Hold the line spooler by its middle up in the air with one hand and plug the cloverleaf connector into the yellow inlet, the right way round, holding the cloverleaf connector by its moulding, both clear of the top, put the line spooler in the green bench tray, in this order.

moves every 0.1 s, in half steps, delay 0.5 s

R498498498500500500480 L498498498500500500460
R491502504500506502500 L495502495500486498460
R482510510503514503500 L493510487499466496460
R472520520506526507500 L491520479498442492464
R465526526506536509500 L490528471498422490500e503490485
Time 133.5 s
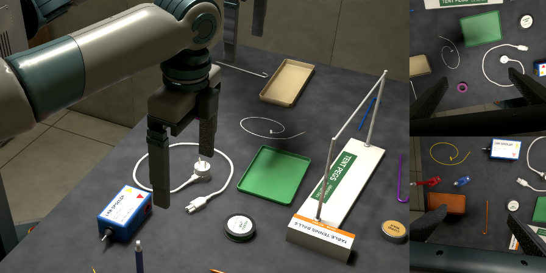C536 R496638412500600500547500589128e424584368 L523632512500600500454500411128e496579591

R459530529509540512500 L487534468497408488500e503484477
R456532532511542512500 L487536468499402488500e505478468
R456532534511544512500 L487536468501400487500e510476459
R456532534512544510500 L487536468503400487500e511474448
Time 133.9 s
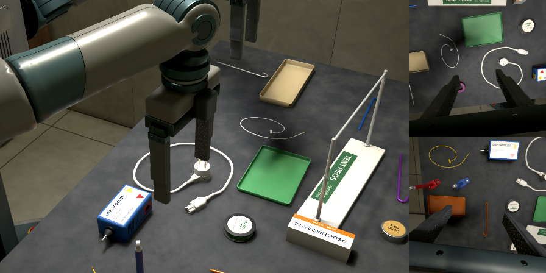C536 R494640414498600501553500585108e424584367 L522633510502600500468500405052e497579590

R457532536512544510500 L485536468504400489500e512474440
R456532534514542509500 L486536470506400489500e512474434
R458530535514542509500 L484534471506400491500e515476425
R458530535514544507500 L484534471508400490500e515478419
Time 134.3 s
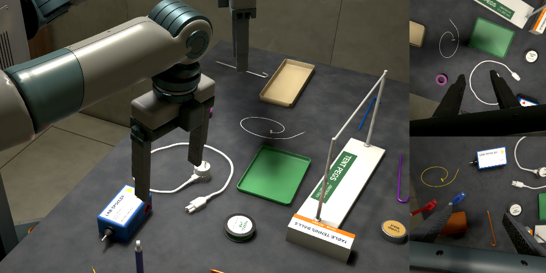C536 R487645419493599507572500570108e423586365 L521640505508600502522500403052e497576586

R460530535514544507500 L482536471509400492500e515482417
R458532535515544505500 L480536472511400494500e515486415
R460532535515544505500 L478536472512400497500e513492417
R461532537517542504500 L477536470512400497500e513498419
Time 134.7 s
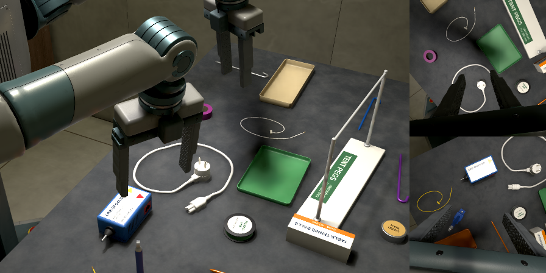C536 R481651425490598517587500550108e421590361 L519646500511599511572500431052e499571576

R463530537517542503500 L477536468510400500500e513504426
R465530536516542501500 L477536468511400502500e515514435
R464530534516544501500 L476536466511402504500e524538452
R464532534516544501500 L476536464511402504500e525544462
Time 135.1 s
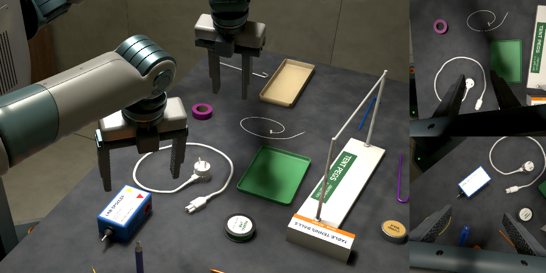C536 R474657432493596527597500526108e416593356 L516652495504597522598500483052e501568562

R466534534516544499500 L476536464509402506500e522542471
R468534533516542499500 L476536462508400507500e519538482
R470536531516542497500 L475534460506400509500e521548502
R471538529516542497500 L477536460504400509500e521550510
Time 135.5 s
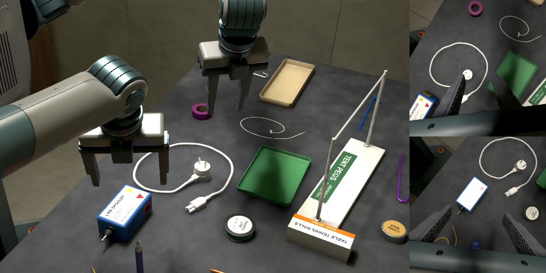C536 R469662437500593536600500501108e410596351 L512659489488596527592500540052e503570551

R477544525512536497500 L479536459503400512500
R483550518510524498500 L481536459503400512500
R490542510506512499500 L483536457501400512500e513546542
R495526503 L484538454498400511500e511544551
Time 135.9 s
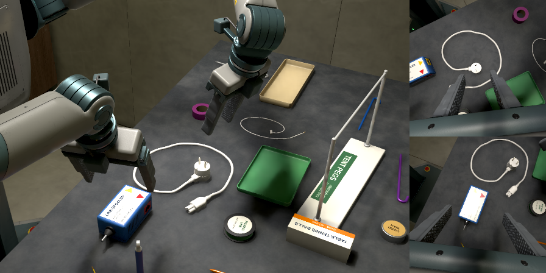C536 R464668443511590543597500475108e404599347 L508665483470593520555500584052e507576548

L486538456496400511500e506536556
L487538458494400511500e501534563
L491538465494414509500e502538557
L495542475493436508500
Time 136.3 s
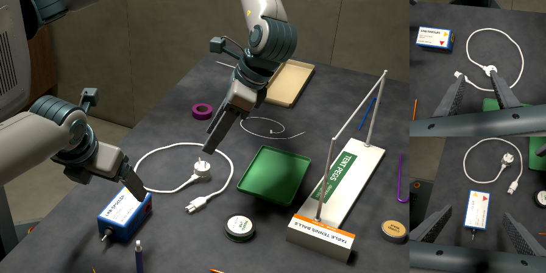C536 R461676446520587546591500459108e402604345 L505672476458591500500499600052e509583553

L497534484495462503500
R498500500
L498506498500494500500
hold
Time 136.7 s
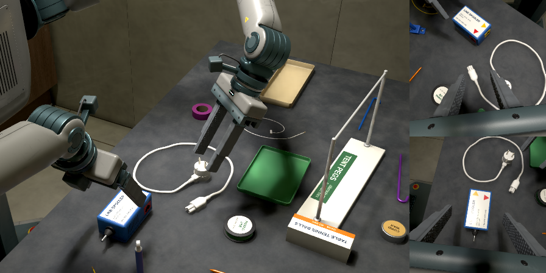C536 R460678446520586546591500459108e402605345 L503678469460588474446500584052e509589563

hold
hold
hold
hold
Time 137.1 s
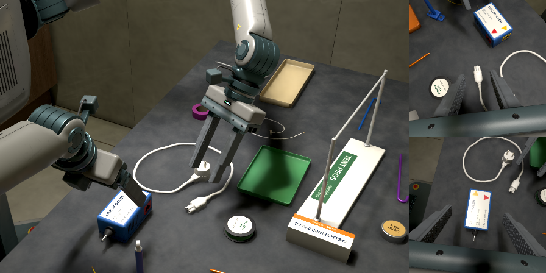C536 R461678446520586546591500459108e402605345 L503683467463587466432500574052e510591566

L496498501
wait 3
R501518506 L495524495
R504542511500502498500e521518510 L492552491
R508566517e529536512 L489576488498502500500
R510578518 L491580486
R508576519 L489568488
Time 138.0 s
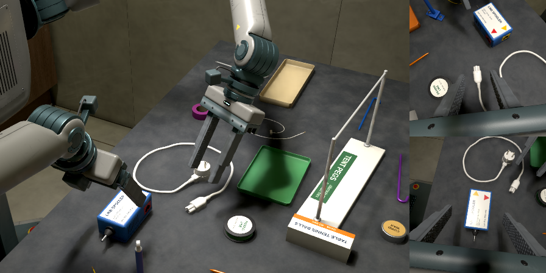C536 R461678446520586546591500459108e402605345 L503683467463587467433500574052e510591566

R508566517498500500500 L490552490
R505552513 L492530493
R502540510
R501524506
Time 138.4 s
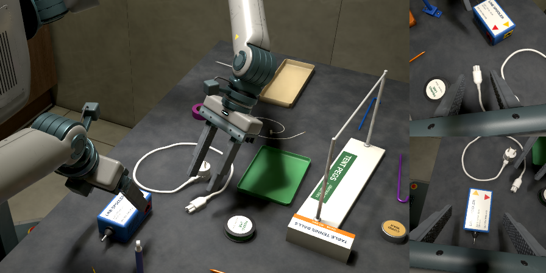C536 R462685448521586546591500458108e406609346 L502692465463587467433500574052e512597563

R499512504
hold
hold
L498498500
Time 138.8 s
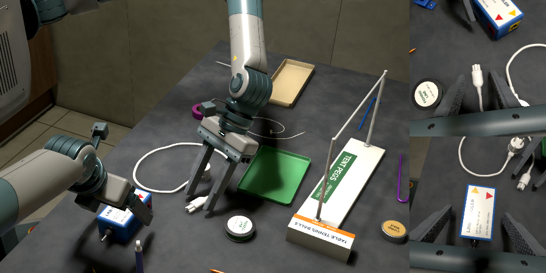C536 R463696450521587545591500459108e410617348 L500700464462586466433500574052e513601560

hold
R498498500500500500460 L498498500500500500460
R498498500500500500460 L498498500500500500460
R498498500500500500460 L498498500500500500465
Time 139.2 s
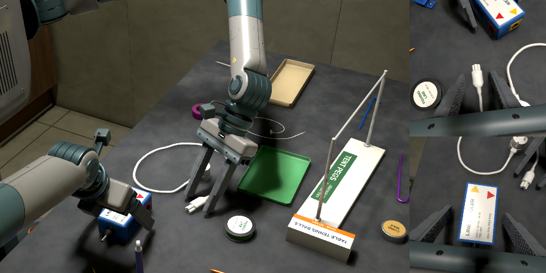C536 R463699451521587545591500458108e411618349 L500701464463586466433500574052e513601560

R498498500500500500460
R498498500500500498490
R498498500500500498490
R498484500500500500490 L498486500
R498460500e498470500 L498462500
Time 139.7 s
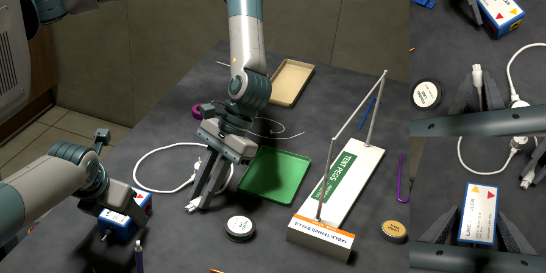C536 R464699451521587545591500458065e411618349 L500701464463586466433500574022e513601560

R506428501500506500500e498448502 L501436504
R519402504500514498500e501434506 L506416509
R541394510500522498500e511428514 L516410519
R567402516502526500500e529434531 L531414530
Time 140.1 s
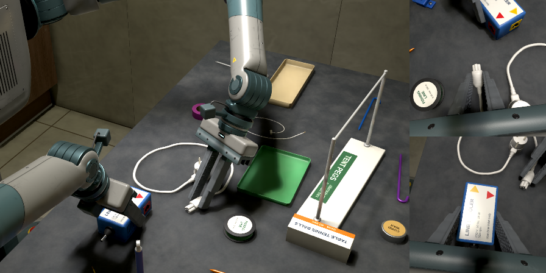C536 R463699451521587545591500458065e411618349 L500701464463586466433500574022e513601560

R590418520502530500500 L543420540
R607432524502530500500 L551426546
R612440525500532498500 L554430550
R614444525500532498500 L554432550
